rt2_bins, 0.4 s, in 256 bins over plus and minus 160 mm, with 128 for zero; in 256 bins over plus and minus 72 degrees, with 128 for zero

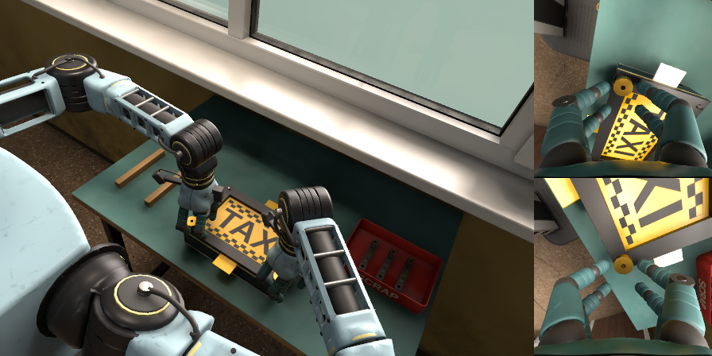R 340 -307 81, 0 0 -100, 93 -38 0, 36, tips 18 -25 131, 19 26 131, -19 25 131, -19 -25 131. L 351 -87 81, 0 0 -100, 95 32 0, 34, tips 19 25 131, 19 -25 131, -19 -25 131, -19 25 131. Base. Camera -11 -420 731, 62 32 -72, 55 -83 10

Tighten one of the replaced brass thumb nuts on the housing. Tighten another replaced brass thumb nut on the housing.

0 139 130 126 128 129 205 174 128 128 128 128 128 128 128 128 128 128 128 128 135 137 126 128 128 205 176 128 128 128 128 128 128 128 128 128 128 128 128 128 128 128
